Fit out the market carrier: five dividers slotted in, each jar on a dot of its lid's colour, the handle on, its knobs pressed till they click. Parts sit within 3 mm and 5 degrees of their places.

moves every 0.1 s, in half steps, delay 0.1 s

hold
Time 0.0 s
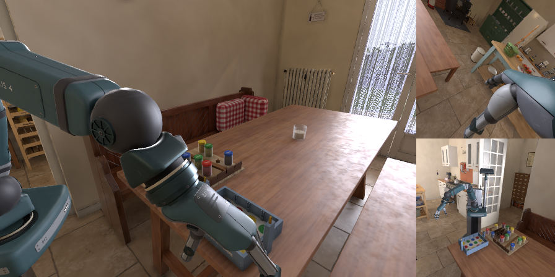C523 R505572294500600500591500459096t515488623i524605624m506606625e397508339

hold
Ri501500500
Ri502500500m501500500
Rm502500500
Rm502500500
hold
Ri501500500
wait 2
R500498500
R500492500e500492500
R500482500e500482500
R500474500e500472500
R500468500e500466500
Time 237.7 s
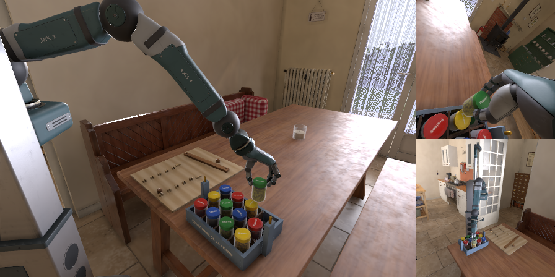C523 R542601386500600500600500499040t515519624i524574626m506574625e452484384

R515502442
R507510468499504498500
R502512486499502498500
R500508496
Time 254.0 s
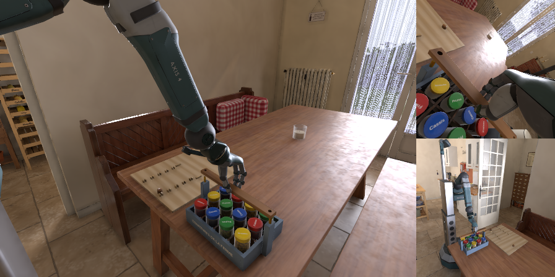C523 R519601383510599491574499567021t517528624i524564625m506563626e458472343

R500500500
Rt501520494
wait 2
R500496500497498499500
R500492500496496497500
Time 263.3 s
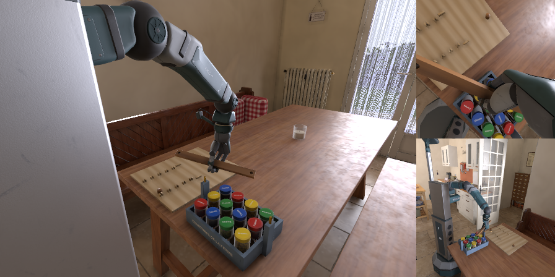C523 R507597401454571448548570552000t516545622i523552624m505549624e469493353

B461501467
R495498503 B474501479
B489500490
R493498503500498500500
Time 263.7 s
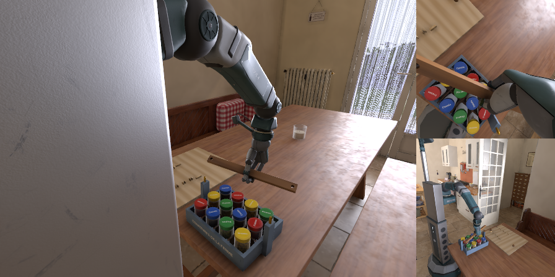C523 R530597387449571452553570548000t516545622i523552624m505549624e492493340

hold
hold
R504500498
hold
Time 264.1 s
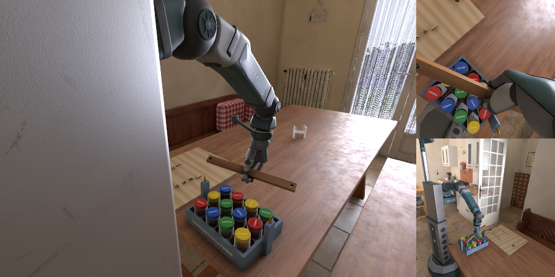C523 R529597388450571451552570549000t516545622i523552624m505549624e492493340

hold
hold
hold
R499500498498502501500
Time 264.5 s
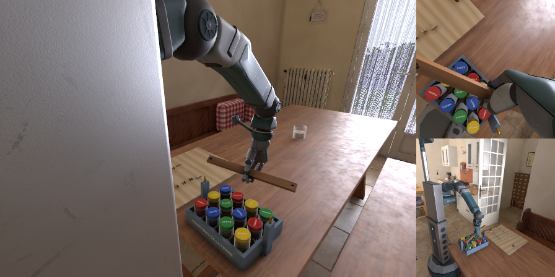C523 R529597388450571451552570549000t516545622i523552624m505549624e492493340

R495502498
R491504495495504503500
R488504493494506505500
R484504490490508507500
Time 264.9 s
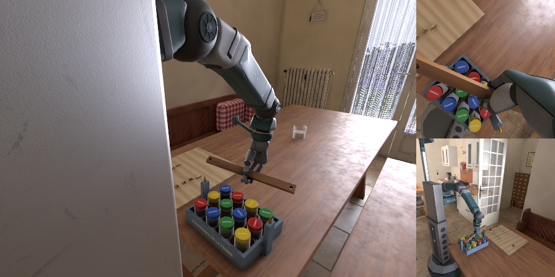C523 R528597387447569451552572545000t516545622i523552624m505549624e492494340

R483506488488510508500
R481508487486512509500
R478510486486514507500
R478510486486514507500
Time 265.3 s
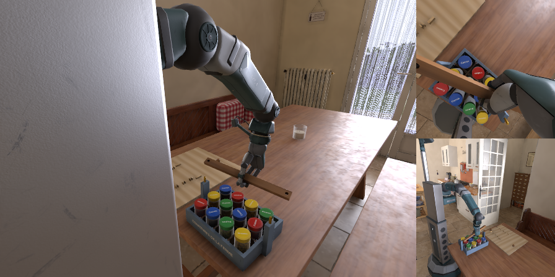C523 R524599385440562449551579535000t516545622i523552624m505549624e492497341

R477512484484514508500
R478512486484512508500
R479510488484512508500
R481510487486512507500
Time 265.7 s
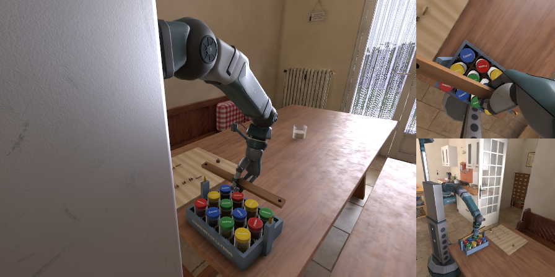C523 R519601382432553449550584521000t516545622i523552624m505549624e492502342

R483510488486512504500
R484512490488510503500
R488510493490508502500
R491510495493504503500
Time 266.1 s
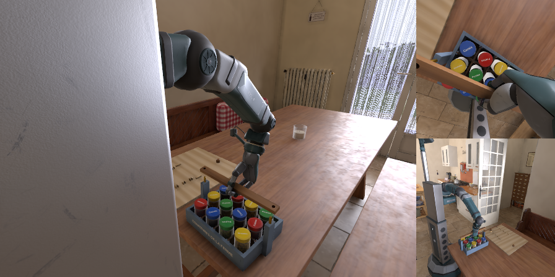C523 R515603379426546450548587509000t516545622i523552624m505549624e492506342

R496508497496502502500
R497508499498502501500
R499506498
R499504498
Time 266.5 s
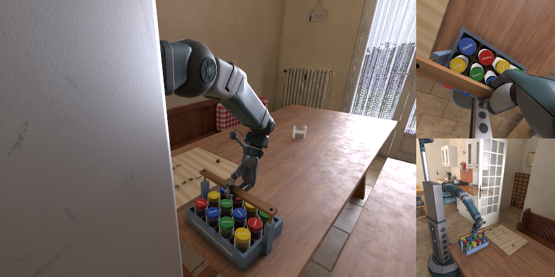C523 R514605379425543450547588505000t516545622i523552624m505549624e492509342

R500502500
hold
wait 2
R500502500
R500506500
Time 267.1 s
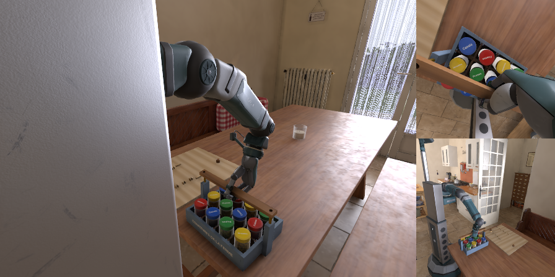C523 R514605379425543450547588505000t516545622i523552624m505549624e492510342

R500510500
R500510500
R500510500
R500510500
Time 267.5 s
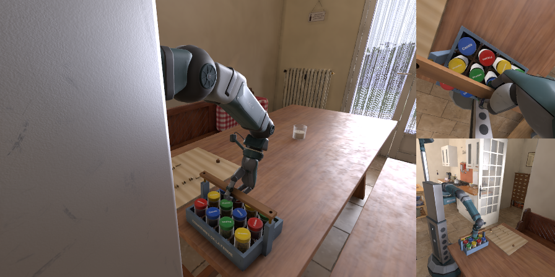C523 R514607379425543450547588505000t516545622i523552624m505549624e492512342

R498508501
R498506501
R500506500
R500508500
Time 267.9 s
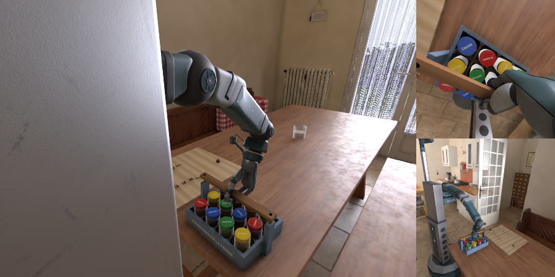C523 R514608379425543450547588505000t515545622i523552624m505549624e492514342

R500508500
R500508500
R500510500
R500512500
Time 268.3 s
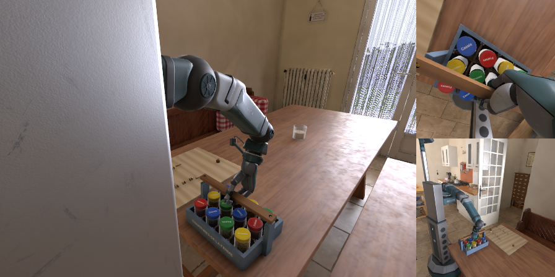C523 R514610379425543450547588505000t515545622i523552624m505549624e491516342

R500510500
R500508500
R500506500
hold
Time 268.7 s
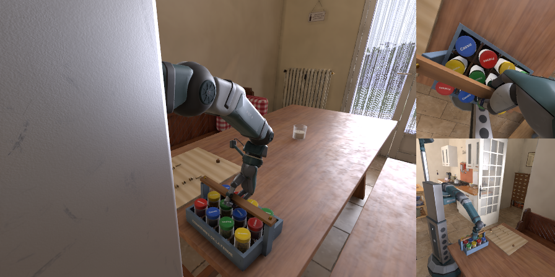C523 R514612379425543450547588505000t515545622i523552624m505549624e491518342

hold
hold
R500502500504498498500t501506497i499496498m500497498
R500502500506498495500t500499500i500499500m500499500
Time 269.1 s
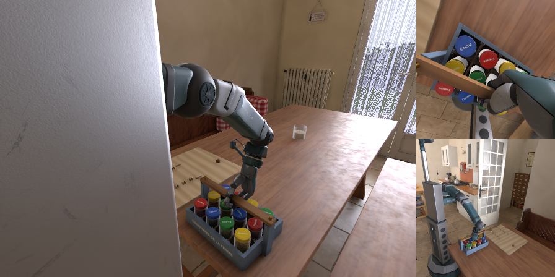C523 R514613379425543450547588505000t515545622i523552624m505549624e491519342

R500500500512498492500t500498500i500502500m500502500
R500500500515496489500i500501500m500501500
R500500500520494486500t500498500i500503500m500503500
R498500501523494483500t499500500i500501500m500501500
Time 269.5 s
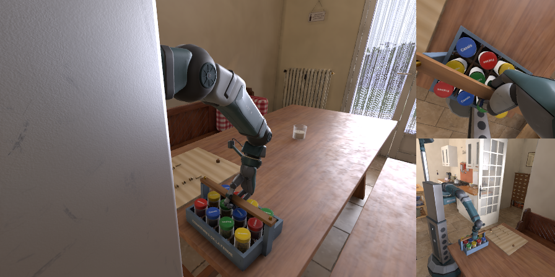C523 R514614379428551452552585513000t516543622i523554625m506551624e492510342

R499498503526492481500t499491501i501509500m500512500
R501498502526492479500t499492502i500507501m500510501
R503498501526492479500t500487502i501513500m500513501
R504498503526492479500i500506500m501507501
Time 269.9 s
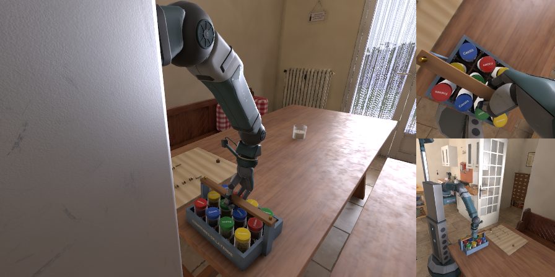C523 R515614379438567459561574530008t515537623i524560625m506559624e491494342

R504498503527492478500t500490501i500507500m501508501
R504498503526492476500
R504498503525494477500t500493500i500505500m500506500
R504498503525494477500
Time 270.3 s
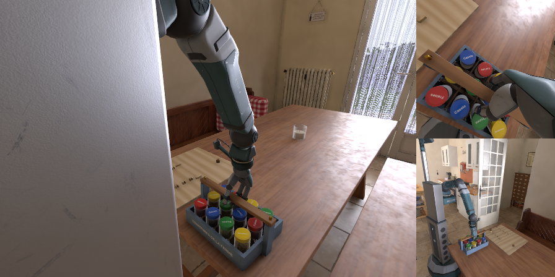C523 R516614380452583470569556546027t515526624i524569625m506569626e489484340

R504496503525492477500t500494500i500505500m500505500
R502496504525492477500i500504500m500504500
R501496502523492478500
R501496502523492478500
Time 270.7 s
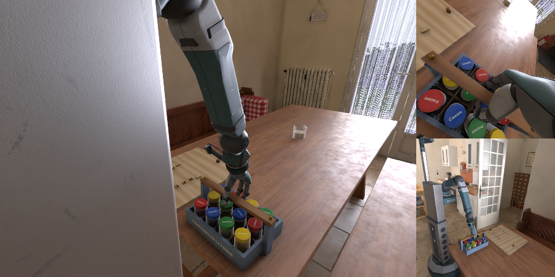C523 R517614382468593484574535558039t515520624i524574625m506574626e488478338

R503492501521494479500
R503490501517494481500
R501492502515496484500
R500492500512498488500
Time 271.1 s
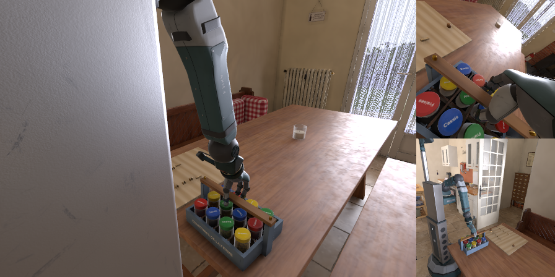C523 R518613382483599497574515565041t515519624i524575625m506575625e487475337

R500486500
R500476500
R498472501500500500500
R500472500
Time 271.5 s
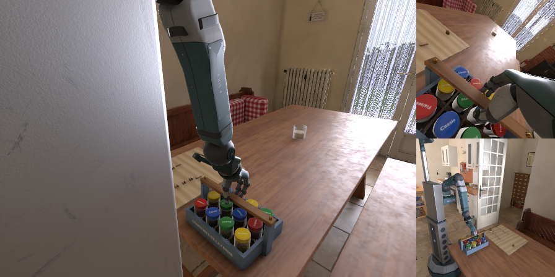C523 R519610383489599502574507567041t515519624i524575625m506575625e486473337

R500478500
R500484500
hold
R500496500
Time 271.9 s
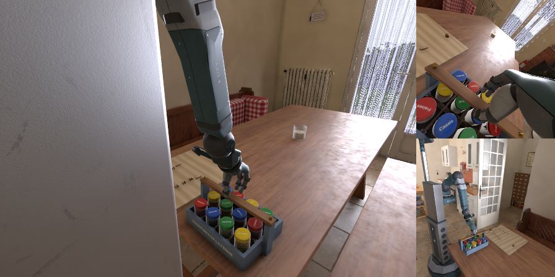C523 R519605383489599502574507567041t515519624i524575625m506575625e485469335

hold
hold
hold
R500488500
R496476502500498500500
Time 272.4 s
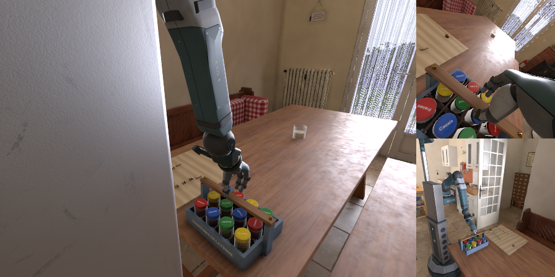C523 R519605383489599502574507567041t515519624i524575625m506575625e485468335

R478468510500494500500
R455470521499488498500t500504500i500496500m500495500
R427486532499482498500
R405504538499476498500t500502500i500499500m500499500
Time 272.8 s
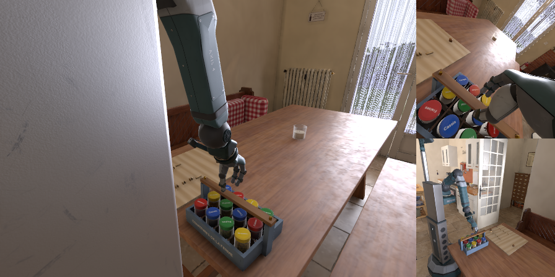C523 R514599385489599502571507570040t515519624i524574625m506575625e481464335

R394516537499474498500t501507499i500499500m500498499
R388518535502474499500t500501500i500501500m500499500
R387516531502474499500t501506499i500497500m500496499
R386516525502472499500t501509498i499494499m500494499
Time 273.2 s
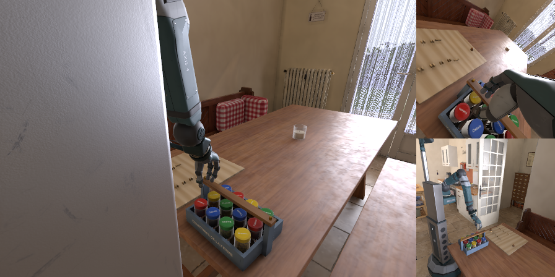C523 R494601392491600500558506581031t515525624i524572625m506571625e471464341

R385516519499472498500t500498500i500498500m500501500
R383516515500472500500m500502501
R383516509502472499500
R381518501502472499500
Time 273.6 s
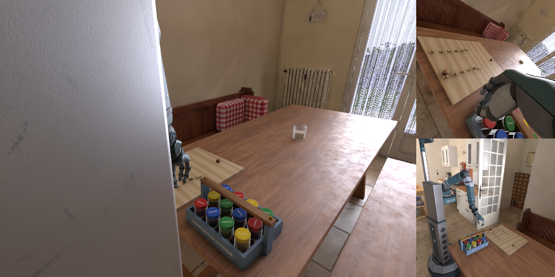C523 R471604396492600498540505591028t515526624i524569625m506569625e460465348

R383516496502472499500
R383516491500472500500
R383518487500470500500
R384518479502470499500
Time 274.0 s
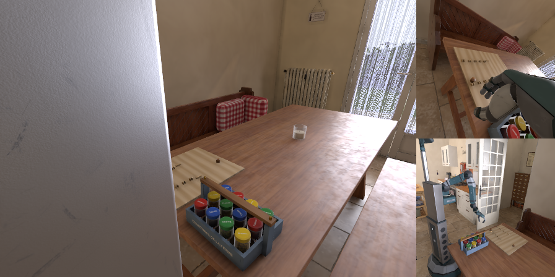C523 R447608395494600497521504598031t515523624i524570625m506570626e446468352

R385518472502470499500
R387518467502470499500
R389518462500470500500
R391518456502470499500
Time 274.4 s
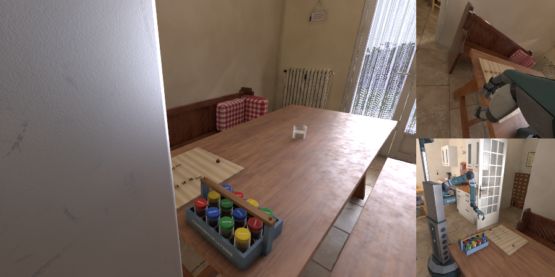C523 R425612390496600497499503600031t515523624i524570625m506570626e431471354

R395518450502468499500
R398518442502468499500
R401518436502468499500
R404520433502468499500
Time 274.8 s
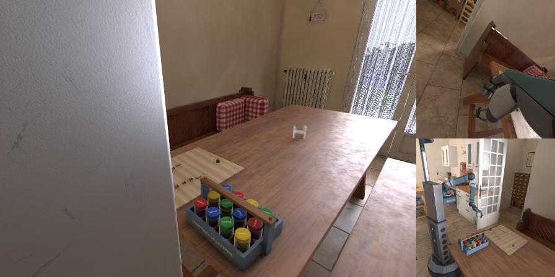C523 R404615379498600498477502597031t515523624i524570625m506570626e415474353

R409520428500468500500
R413518424500468500500
R419520417502466499500
R424520414503466501500
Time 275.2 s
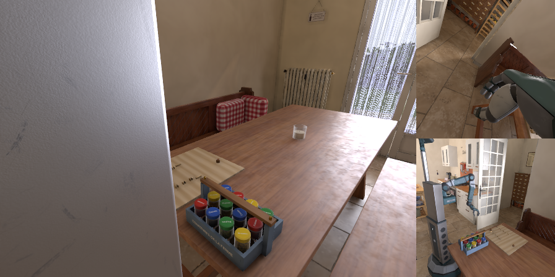C523 R385619365500600498455502589031t515523624i524570625m506570626e399479348

R436518420503470501500
R448514432501476502500
R465512450500482500500
R478510466500488500500
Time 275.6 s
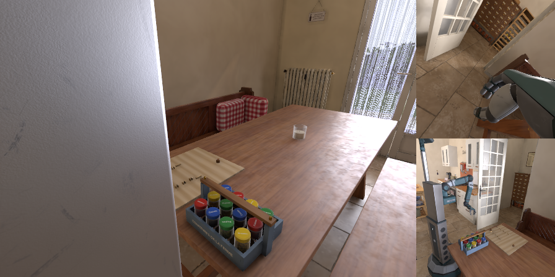C523 R373623349500600500437500577031t515523624i524570625m506570626e384484341

R490506483
hold
hold
hold
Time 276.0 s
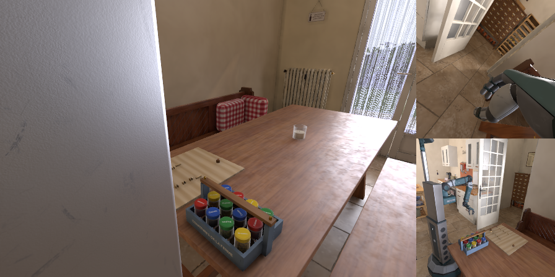C523 R370625345500600500433500574031t515523624i524570625m506570626e381485339

B501500498
B504500492
B507500482
R498502501 B512500472
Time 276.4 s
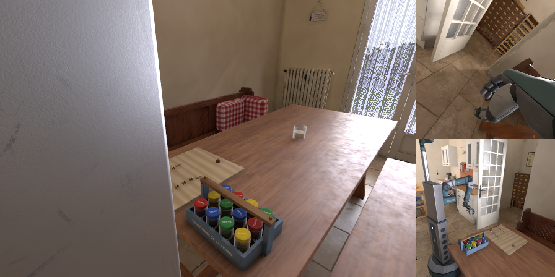C523 R370624346500600500434500575031t515523624i524570625m506570626e381485339

B516499462
R501500502 B519499454
B522499447
B526499441
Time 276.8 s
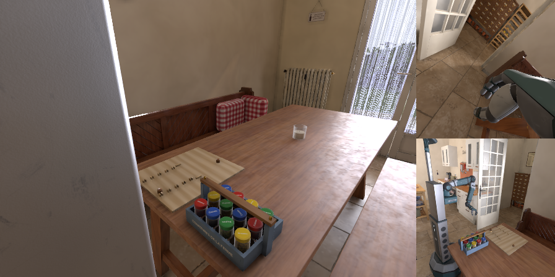C523 R374625359500600500443500582031t515523624i524570625m506570626e384485350

B529498433
B531498427
B532498423
B534498420
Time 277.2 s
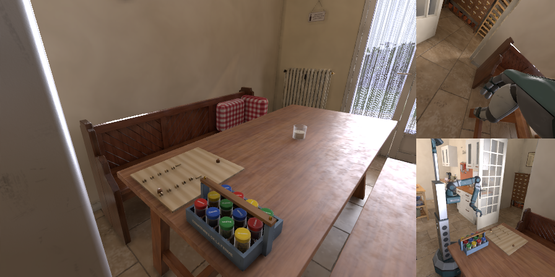C523 R384625380500600500460500592031t515523624i524570625m506570626e391485368

B535497417
R501500502 B535497415
B535497416
B534497419
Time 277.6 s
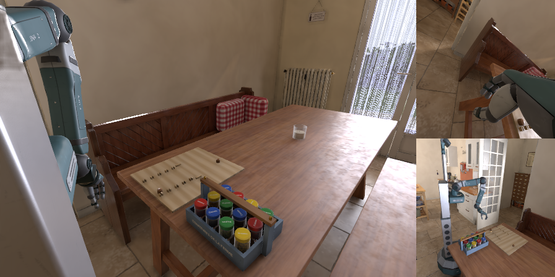C523 R401625402500600500484500599031t515523624i524570625m506570626e405485388

B534497421
B532497424
B530497429
B528498434
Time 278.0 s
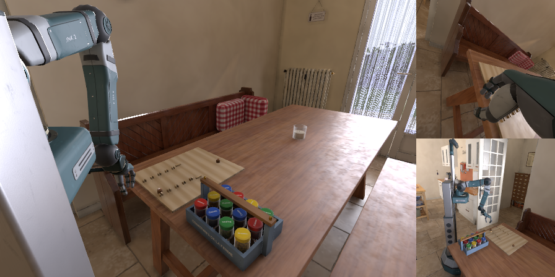C523 R422625418500600500507500600031t515523624i524570625m506570626e423485404

B525498442
B522498448
R500500500 B519498455
B515499464
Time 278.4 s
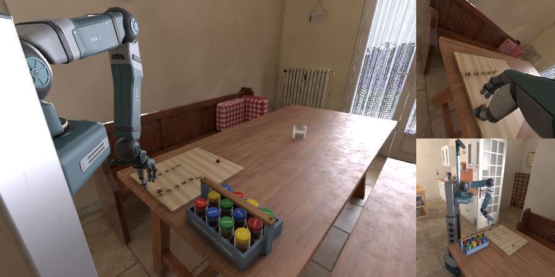C523 R440625427500600500524500597031t515523624i524570625m506570626e439485413

B511499474
R499500498 B507499482
hold
R497500499
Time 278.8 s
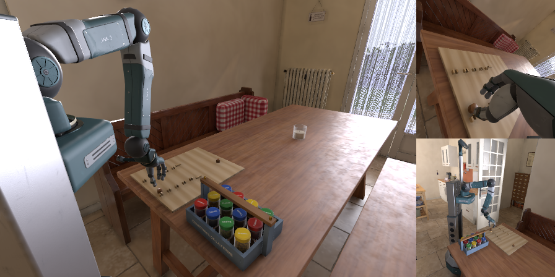C523 R447625429500600500530500595031t515523624i524570625m506570626e446485417

hold
hold
R501500502
hold
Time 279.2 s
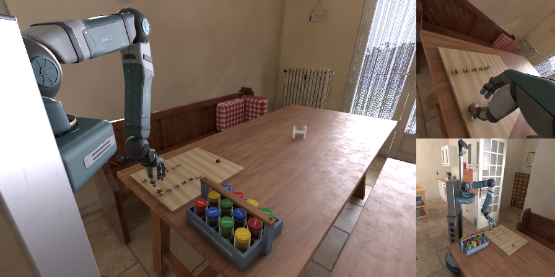C523 R447625429500600500530500595031t515523624i524570625m506570626e446485417

hold
hold
R502502499501502502500
R502504499502506504500
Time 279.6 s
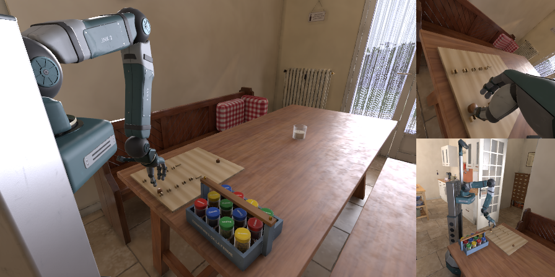C523 R447625429500600500531500595031t515523624i524570625m506570626e447485417

R504506498503510505500
R504506498503514507500
R505506496504514509500
R505508496504514509500
